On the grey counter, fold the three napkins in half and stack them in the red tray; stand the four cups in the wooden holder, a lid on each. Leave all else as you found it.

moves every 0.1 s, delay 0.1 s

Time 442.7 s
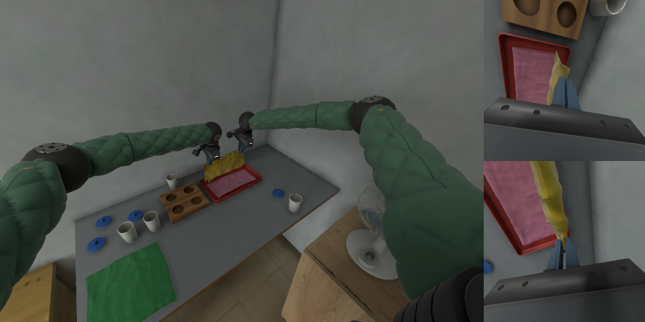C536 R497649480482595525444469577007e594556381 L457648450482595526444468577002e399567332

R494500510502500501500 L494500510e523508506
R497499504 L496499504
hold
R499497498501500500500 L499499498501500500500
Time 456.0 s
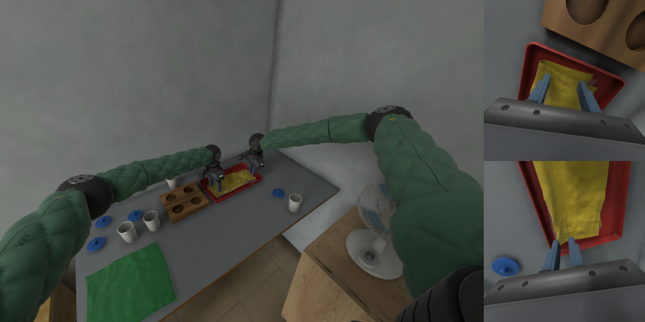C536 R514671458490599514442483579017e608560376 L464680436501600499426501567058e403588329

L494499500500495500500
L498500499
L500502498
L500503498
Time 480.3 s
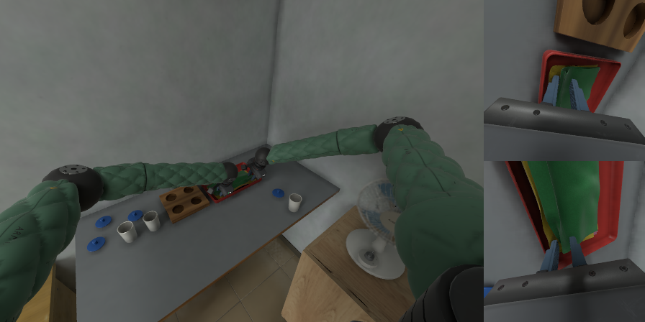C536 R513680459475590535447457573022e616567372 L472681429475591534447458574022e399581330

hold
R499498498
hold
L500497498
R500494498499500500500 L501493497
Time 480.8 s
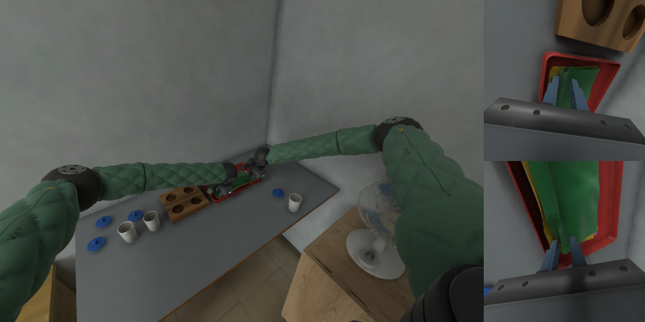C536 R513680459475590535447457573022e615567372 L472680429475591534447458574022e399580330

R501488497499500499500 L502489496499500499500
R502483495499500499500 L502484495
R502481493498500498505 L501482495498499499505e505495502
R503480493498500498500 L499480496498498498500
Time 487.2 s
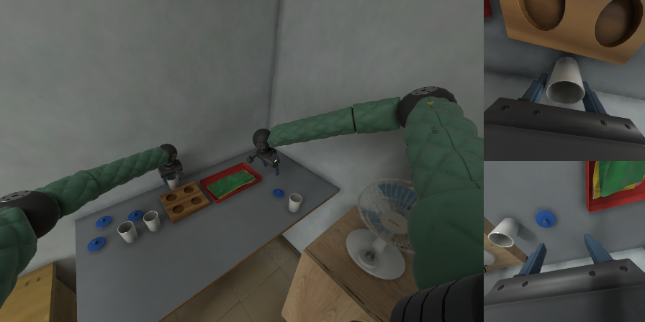C536 R538652441528594521441499581074e622545369 L406677447485597521419500441061e376590317

L499498498500500500497
hold
L500498498500500500497
hold
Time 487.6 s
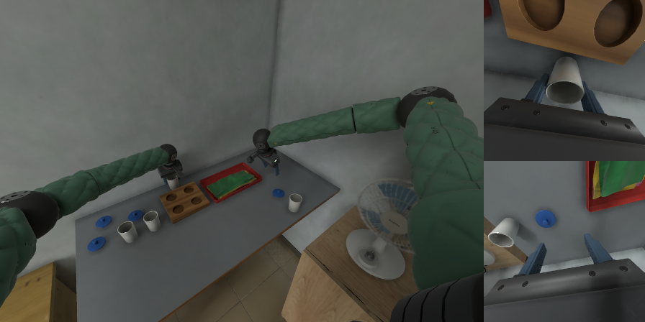C536 R538652441528594521441499581074e622545369 L406677447485597521419500441057e376590317

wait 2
L499493499
L500487499
L500482498e510495508
L500481498e510494507
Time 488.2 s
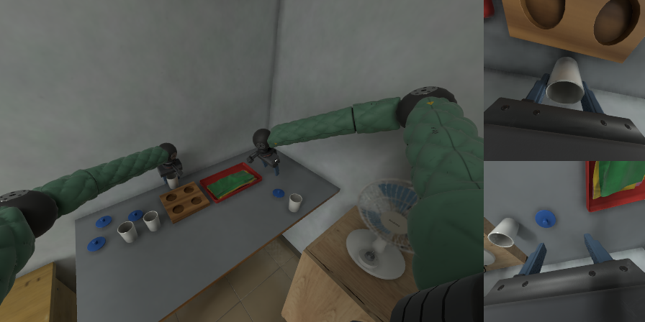C536 R538652441528594521441499581074e622546369 L406674447485597521419500441057e375587317

L500481498e510496507
L504485497
L510488493
L517489490
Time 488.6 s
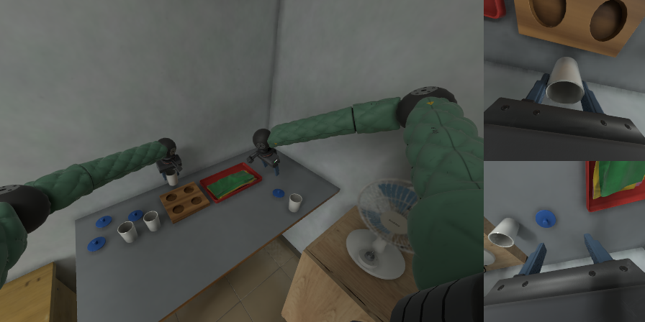C536 R538652441528594521441499581074e622545369 L408667446485597521419500441057e373584317

L522491488
L525493487
L525496486
L526498486e512503506
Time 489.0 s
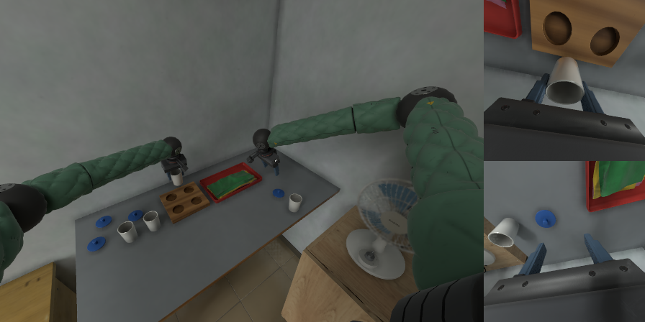C536 R538652441528594521441499581074e622545369 L417665442485597521419500441057e372584316

L525500487e514503508
L523501489
L516503491
L509503495
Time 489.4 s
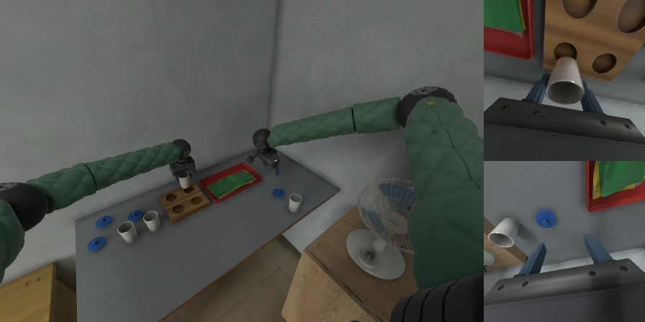C536 R538652441528594521441499581074e622545369 L428666437485597521419500441057e374584317

L504505497
L501506497
hold
hold
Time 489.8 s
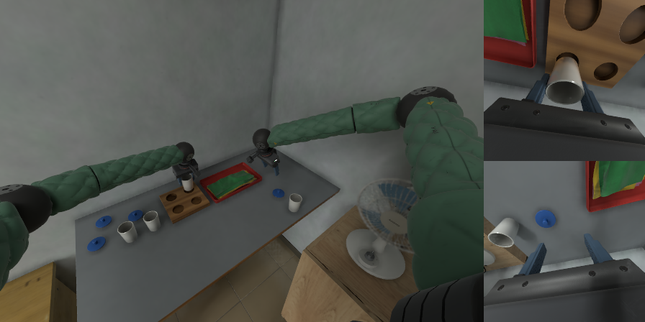C536 R538652441528594521441499581074e622545369 L429668436485597521419500441057e374585317

hold
L500502498
L500506499
L500508499
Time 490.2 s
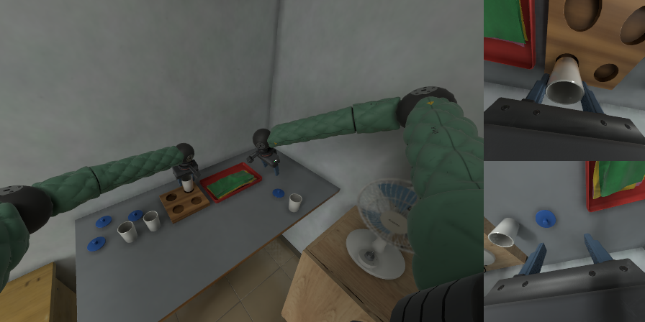C536 R538652441528594521441499581074e622545369 L429670436485597521419500441057e375586317

L499507498
L499506498
L499504498
L500503498
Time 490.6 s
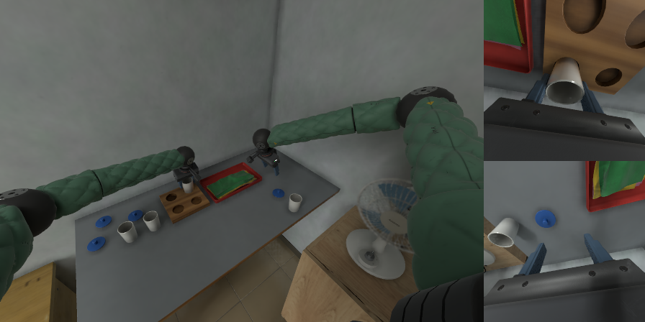C536 R538652441528594521441499581074e622545369 L429674436485597521419500441057e375588317

L500502499
L500500499
hold
hold
L499499498500500500519
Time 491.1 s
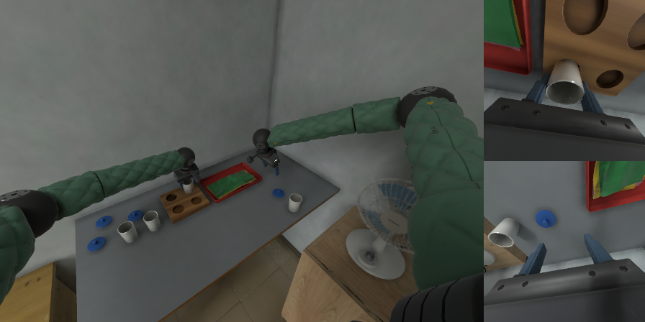C536 R538652441528594521441499581074e622545369 L429674436485597521419500441057e376589317

hold
hold
hold
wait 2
L500491499
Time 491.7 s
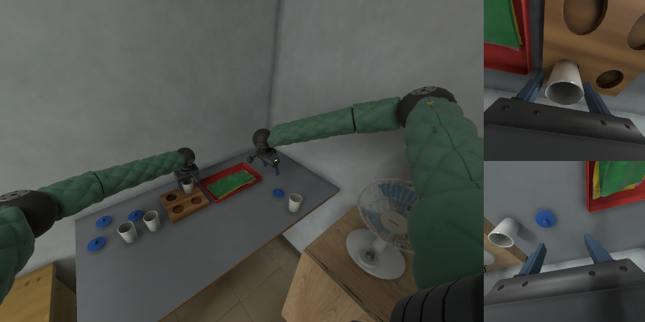C536 R538652441528594521441499581074e622545369 L429675436485597521419500441076e376589317

L500484499e508495506
L499479499e507492506
L499478498e506493505
L499481496
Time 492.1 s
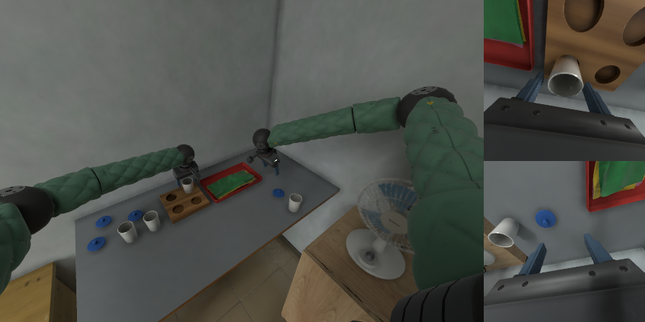C536 R538652441528594521441499581074e622545369 L429668436485597521419500441076e374585317

L497483493
L493486484
L486488473
L481490463
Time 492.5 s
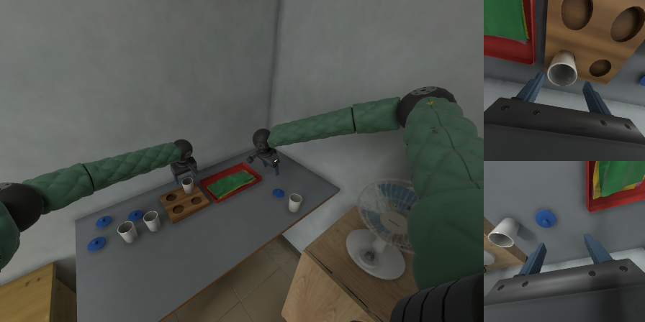C536 R538652441528594521441499581074e621546369 L427662432485597521419500441076e366582313

L478491456e469497477
L477493454e469497475
L478495456e472499475
L479498457e474500475
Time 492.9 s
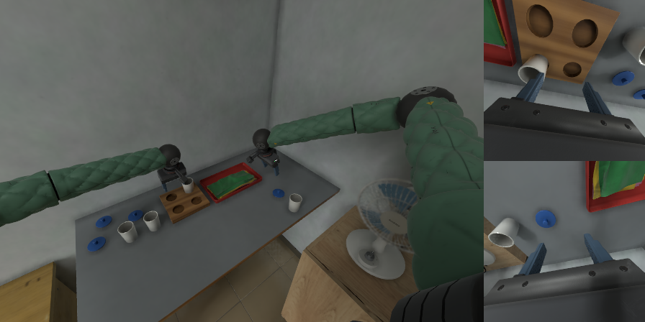C536 R538652441528594521441499581074e622546370 L418659414485597521419500441076e351579300

L478501457
L477504456
L477506454
L479508458e480504473
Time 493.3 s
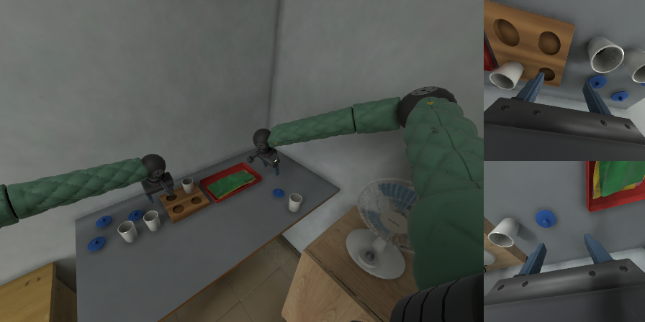C536 R538652441528594521441499581074e622546370 L409660396485597521419500441076e337579285

L483509465e486504479
L490509478e494506489
L496511490e500507498
L499514497
